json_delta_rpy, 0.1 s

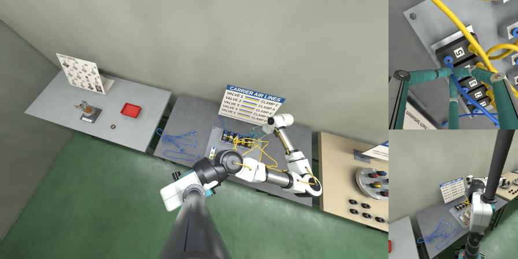R 96 -607 124, 8 24 -97, 17 95 25, 3, tips 0 -10 199, 5 4 200, -5 4 199. Base. Head -28 69. Camera 20 -39 1137, 32 -16 -93, -46 -89 -1

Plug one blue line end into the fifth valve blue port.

{"arm": {"position": {"x": 0.8, "y": -0.2, "z": -2.2}, "rotation": {"roll": 0.0, "pitch": -0.4, "yaw": 0.1}, "grip": 0.03}}
